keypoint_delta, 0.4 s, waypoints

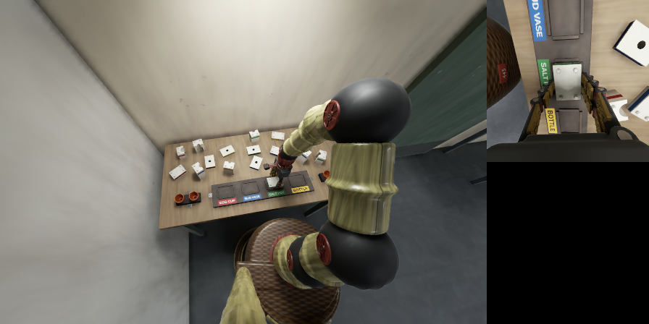R 181 842 353, -4 100 -6, -17 6 98, 57. Camera 1721, 0 87 49, 100 0 0

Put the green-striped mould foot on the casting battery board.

R497506493502504520505497502
